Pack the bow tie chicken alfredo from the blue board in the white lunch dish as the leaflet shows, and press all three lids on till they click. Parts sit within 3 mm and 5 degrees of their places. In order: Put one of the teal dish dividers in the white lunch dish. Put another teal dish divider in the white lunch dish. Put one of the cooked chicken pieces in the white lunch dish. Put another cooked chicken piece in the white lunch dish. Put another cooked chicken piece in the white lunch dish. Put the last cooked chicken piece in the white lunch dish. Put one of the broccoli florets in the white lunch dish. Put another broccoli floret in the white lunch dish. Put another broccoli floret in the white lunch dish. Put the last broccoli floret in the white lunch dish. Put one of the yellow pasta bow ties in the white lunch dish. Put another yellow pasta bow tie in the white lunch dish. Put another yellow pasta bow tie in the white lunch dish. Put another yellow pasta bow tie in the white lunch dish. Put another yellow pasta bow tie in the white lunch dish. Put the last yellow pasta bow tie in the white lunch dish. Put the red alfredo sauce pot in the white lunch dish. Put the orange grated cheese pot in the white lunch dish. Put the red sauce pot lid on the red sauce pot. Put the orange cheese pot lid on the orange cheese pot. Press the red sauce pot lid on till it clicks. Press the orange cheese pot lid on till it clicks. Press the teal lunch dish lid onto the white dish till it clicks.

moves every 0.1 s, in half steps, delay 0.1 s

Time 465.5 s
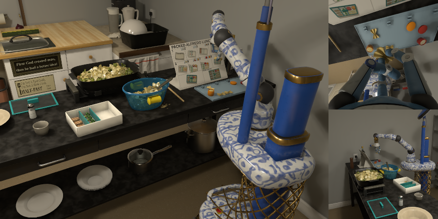C530 R587661697508600498598491480024t500529603i514507647m485504648e575609617

B502532542
B502539551
B502546560
B502550567
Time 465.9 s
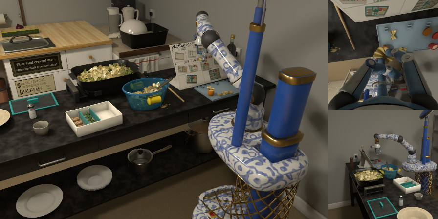C530 R555661686509600499599491493023t500528603i514507647m485504648e551609604

B502553570
B502557574
B502558575
B502557575
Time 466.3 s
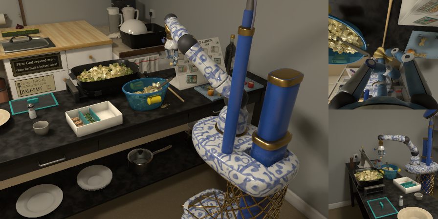C530 R507661661509600501599491514024t500529603i514507647m485504648e521609579

B501556573
B501552568
B502549564
B503543557
